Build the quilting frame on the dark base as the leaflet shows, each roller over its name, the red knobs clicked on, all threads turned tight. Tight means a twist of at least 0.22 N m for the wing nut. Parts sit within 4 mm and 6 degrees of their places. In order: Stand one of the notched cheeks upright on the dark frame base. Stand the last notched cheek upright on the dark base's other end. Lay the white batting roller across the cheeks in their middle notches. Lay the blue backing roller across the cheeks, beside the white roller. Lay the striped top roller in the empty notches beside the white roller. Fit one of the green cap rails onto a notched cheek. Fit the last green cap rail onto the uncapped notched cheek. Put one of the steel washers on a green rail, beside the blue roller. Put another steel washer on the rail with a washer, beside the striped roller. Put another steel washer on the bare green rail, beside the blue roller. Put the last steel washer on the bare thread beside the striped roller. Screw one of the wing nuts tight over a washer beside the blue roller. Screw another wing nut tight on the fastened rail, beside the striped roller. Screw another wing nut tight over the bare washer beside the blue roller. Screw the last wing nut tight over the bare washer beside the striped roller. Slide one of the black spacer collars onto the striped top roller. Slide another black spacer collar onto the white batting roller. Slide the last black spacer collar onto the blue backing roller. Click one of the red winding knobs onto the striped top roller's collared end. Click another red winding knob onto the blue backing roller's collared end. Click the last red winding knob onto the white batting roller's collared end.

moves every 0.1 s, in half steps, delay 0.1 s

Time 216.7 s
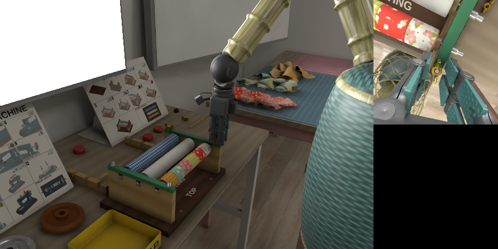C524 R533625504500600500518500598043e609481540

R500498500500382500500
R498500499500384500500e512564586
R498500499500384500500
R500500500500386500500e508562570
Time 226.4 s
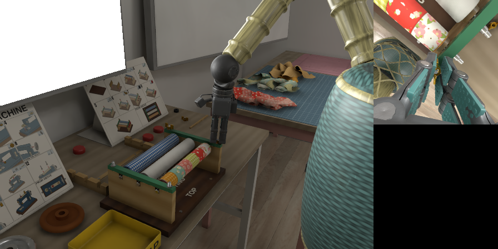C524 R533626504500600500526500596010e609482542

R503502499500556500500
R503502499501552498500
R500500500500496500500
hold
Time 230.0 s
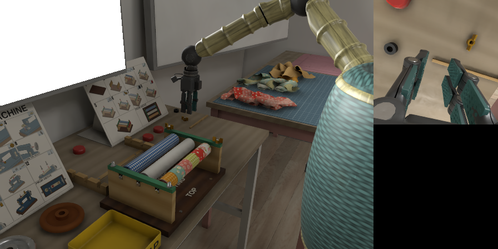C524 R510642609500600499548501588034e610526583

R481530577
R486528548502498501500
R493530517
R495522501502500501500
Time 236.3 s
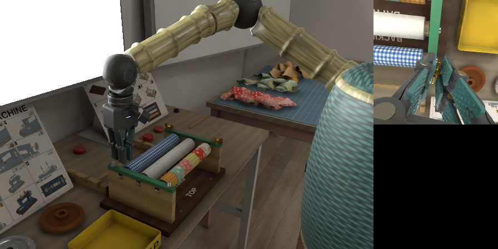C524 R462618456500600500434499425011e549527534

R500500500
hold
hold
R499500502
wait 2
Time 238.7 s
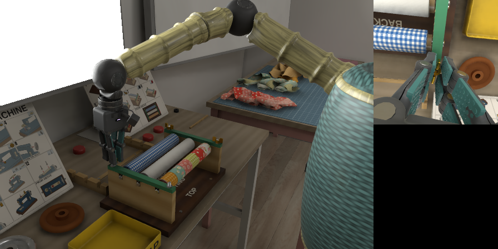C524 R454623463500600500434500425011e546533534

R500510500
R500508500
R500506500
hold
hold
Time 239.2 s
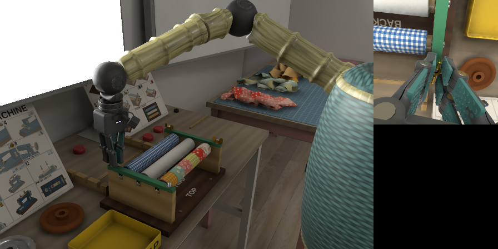C524 R454625463500600500434500425011e545534534

R501508498501544498500e498490487
R499508497501586498500e500476477
R499508497501600498500e503466471
R501508498500602500500e505462468
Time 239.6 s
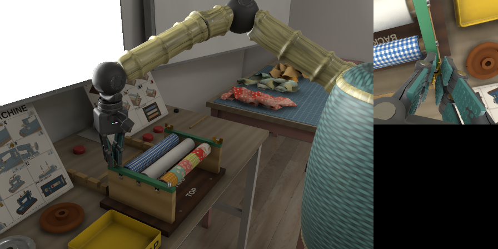C524 R454625463500600500406500467011e546529530

R500508500500602500500e506460466
R500508500500604500500e504460461
R501508498500604500500e504460458
R501508498501602498500e506462455
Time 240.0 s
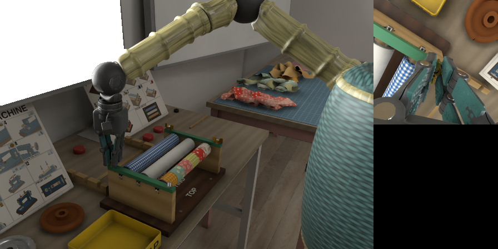C524 R454625463500600500409500542011e547520523

R501508498501602498500e504462449
R501508498500602500500e505462447
R501508498500602500500e504462445
R501508498501604498500e505466440
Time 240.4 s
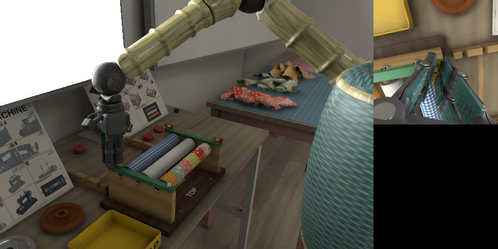C524 R454625463500600500464500593011e549511512

R501510498501602498500
R501510498500602500500
R503510499500598500500
R501510498501588498531e501482450
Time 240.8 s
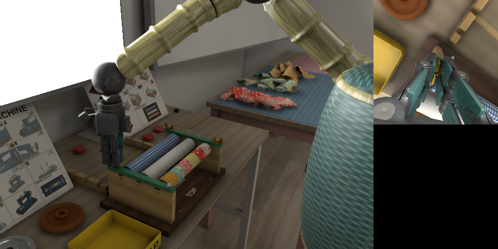C524 R454625463500600500530500595011e550506501

R501508498501528498500e496504500
R501508498500444500500e492524549
R501500503500396500500e493532572
R502496501500384500500
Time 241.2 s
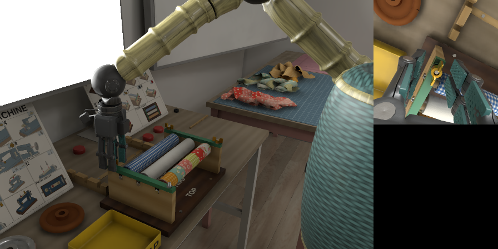C524 R454626463500600500515500599042e549508505

R498498499500384500500
R498500499500382500500e491548567
R499500502498386499500
R501500503498388499500
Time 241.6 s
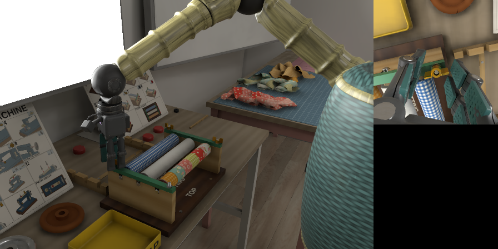C524 R454626463501600500433500574042e547517519

R501500498500388500500e493544547
R499500497499390502500
R500500500499390502500e492546542
R500500500500392500500
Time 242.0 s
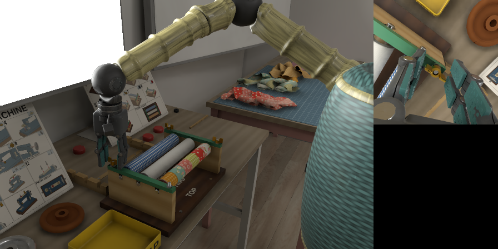C524 R454626463500600500400500498042e546527529

R501500498500394500500e494544531
R501500498500394500500
R500500500500414500466e496534523
R500500500500492500500
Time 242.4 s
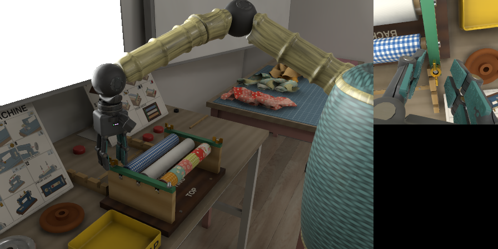C524 R454626463501600500429500430039e545536535

R500502500500570500500e503474483
R501500498500602500500
R501498498500608500500e506458469
R501498498500610500500
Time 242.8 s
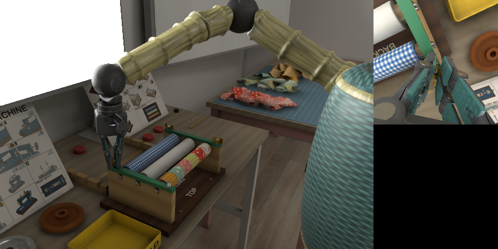C524 R454626463500600500401500488011e546528530

R501500498500610500497e506456462
R501500498501612498497
R501500498501612498497e507456453
R501500498500612500497
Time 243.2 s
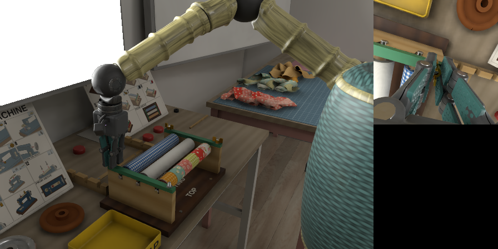C524 R454626463501600500418501558011e547521523

R501500498500614500497e509456445
R501500498501616498497
R501502498501618498497e507458432
R501502498503618499497
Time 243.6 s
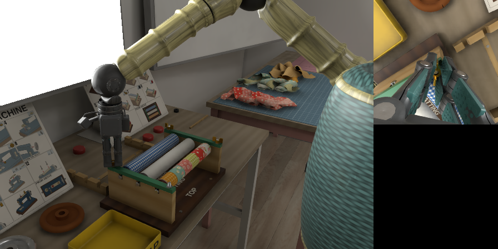C524 R454626463500600499504501600010e549509507

R502502501501618498497e507464425
R500502500500564500532
R501502498500468500500
R500500500500404500500e492532565
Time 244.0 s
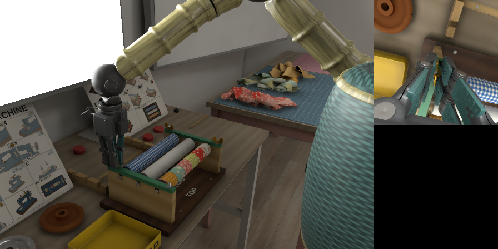C524 R454626462500600500540500592022e550505500

R499500502500384500500
R500498500500382500500e491544571
R501498498500384500500
R499500502500386500500e493546560
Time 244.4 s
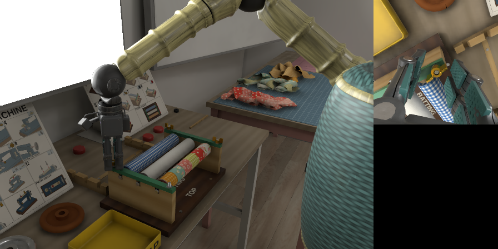C524 R454626462501600500454500589043e548514515

R499500502500386500500
R500500500500388500500e494546550
R501498498499390502500
R500500500500390500500e495546541
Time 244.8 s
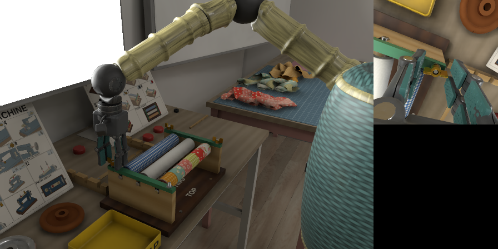C524 R454626462500600500403500523043e546524526

R500500500500392500500
R499500497500394500500e494544531
R501498498500394500500
R500500500500404500466
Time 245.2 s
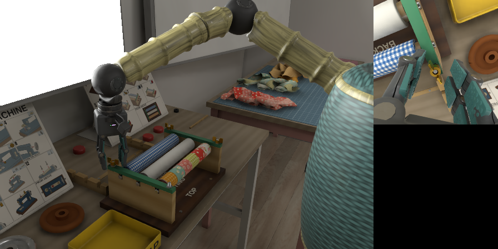C524 R454626462500600500417500444043e545534533

R500502500500476500500e498512508
R501502498500558500500
R501500498500598500500e504464477
R501498498500606500496
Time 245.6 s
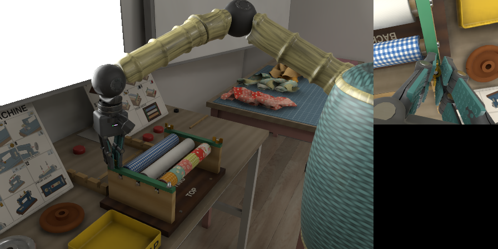C524 R454626463500600500407500463011e545532532

R500498500500610500500e507456467
R500498500500610500500
R501498498500610500500e507456460
R501498498500612500500
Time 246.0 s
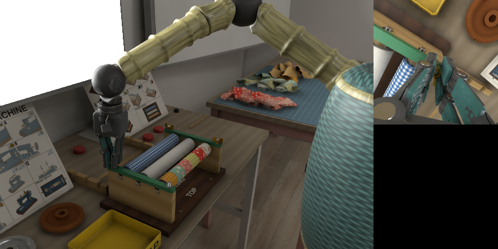C524 R454626463500600500411500545010e547522524

R501500498500612500500e508454451
R501500498500616500500
R501500498501618498500e507456440
R501500498501618498500
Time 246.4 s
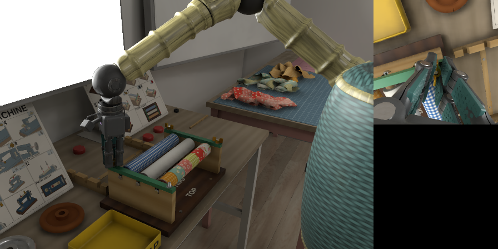C524 R454626463500600500478500598010e548512512

R501500498500616500500e507462432
R501502498500616500500
R500502500501598498500
R500502500501552498500
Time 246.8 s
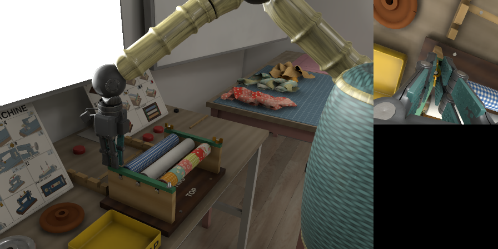C524 R454626463500600500558500582010e550504497

R500500500500514500500
R502500501
hold
hold
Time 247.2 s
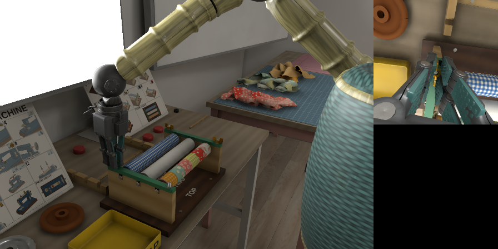C524 R454626463500600500563500578010e550504496

R501500498501450498532e494518538
R501500498500400500500
R502500501498384499500
R500498500500382500500e490542573
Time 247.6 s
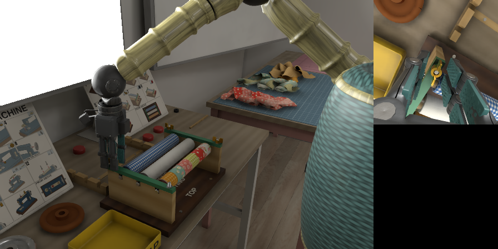C524 R454626463500600500509500600043e549509507

R498500499500382500500
R499500502500384500500e491548562
R500500500500386500500
R500498500500388500500e493546552
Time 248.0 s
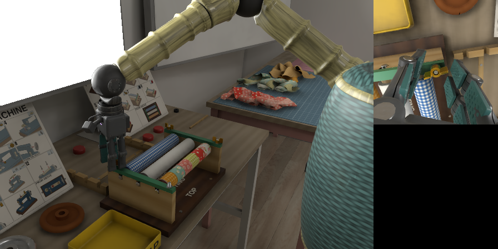C524 R454626463501600500428500569042e547519520

R500500500500388500500
R500502500500388500500e494546543
R500500500500390500500
R500498500500392500500e494544534
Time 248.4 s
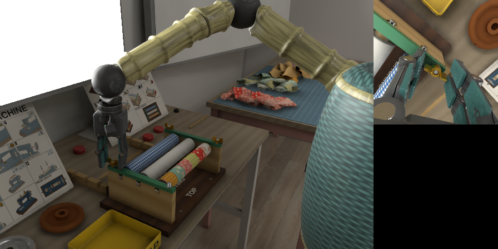C524 R454626463500600500400500491042e545529530

R501500498500394500500
R500500500498394499500e496542527
R500500500500434500466
R500502500500520500500
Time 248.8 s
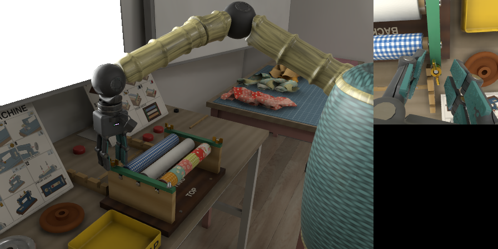C524 R454626463500600500429500430042e545537535

R501500498500584500500e504470481
R499498497500606500500
R500498500500608500500e505458471
R501498498500606500500
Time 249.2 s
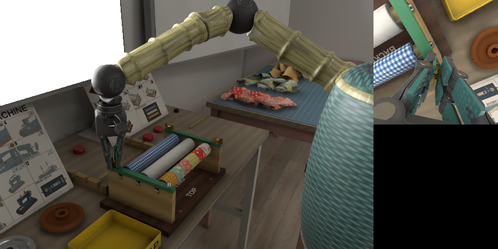C524 R454626463500600500400500494011e545529530

R501498498500606500497e507458465
R501500498500608500497
R500500500500610500497e507456456
R501500498500614500497
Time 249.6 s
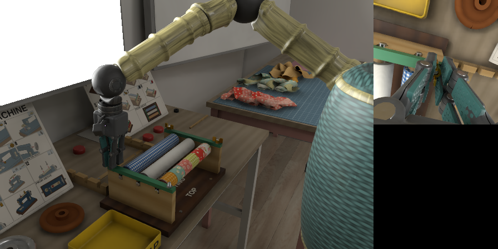C524 R454626463500600500428500569011e547519521

R501500498500616500497e506456446
R501500498501616498497
R501500498501618498497e506458434
R501502498501616498497
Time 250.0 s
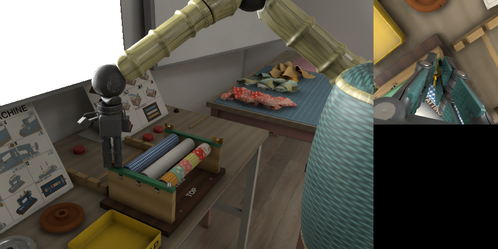C524 R454626463500600500509500600010e549510508

R500502500500614500532
R502502501500546500500e504488473
R500500500500450500500
R499498502500396500500e493534568
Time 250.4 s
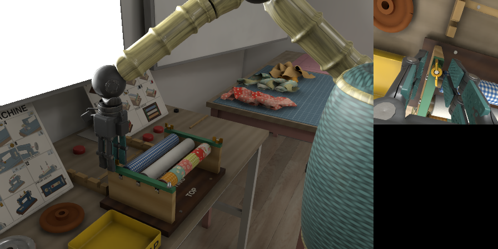C524 R454626462500600499537500593043e549507503

R501498503500382500500
R501498498500382500500e490544568
R498500499500384500500
R499500502500384500500e493548556
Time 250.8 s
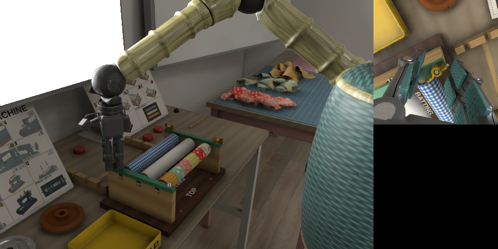C524 R454626462501600500450500587043e547516517

R500500500500386500500
R500500500499390502500e493546547
R500500500499392502500
R500500500500394500500e492544537
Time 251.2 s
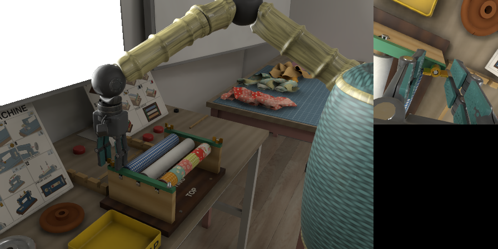C524 R454626463500600500402500519043e546526528

R501500498500394500500
R500500500500394500500e495542529
R500500500500394500500
R500500500500408500466e496536523
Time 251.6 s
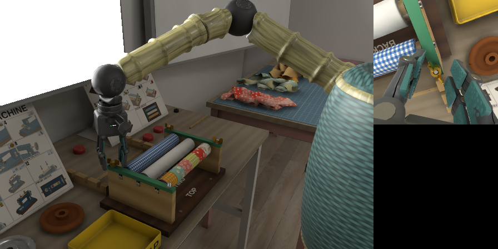C524 R454626463501600500419500442043e545535534

R501500498500486500500
R500500500500566500500e504476486
R501498498500600500500
R501498498500606500496e505460471
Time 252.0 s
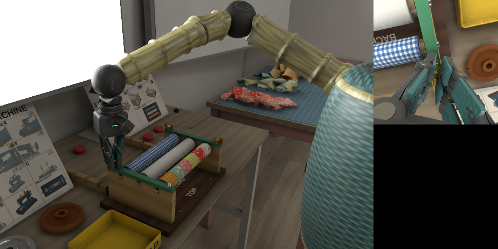C524 R454626463501600500406500466011e545532532

R501498498500606500500
R500498500500606500500e506458466
R500498500500608500504e504460465
R501500498501610498500
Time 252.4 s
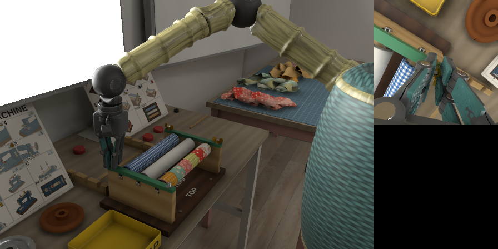C524 R454626463500600500407500536010e546526527

R501500498501612498500e505456452
R501500498501612498500
R501500498501612498500e507456444
R501500498503614499500
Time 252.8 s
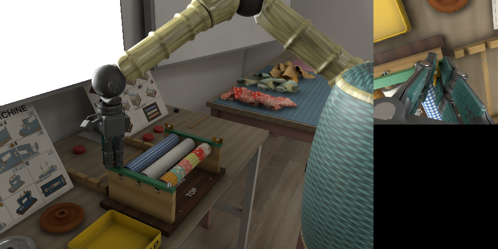C524 R454626463500600499476501597010e548514514

R501500498503616499500e507460432
R501502498501618498500
R502502501500588500532
R500500500500498500500
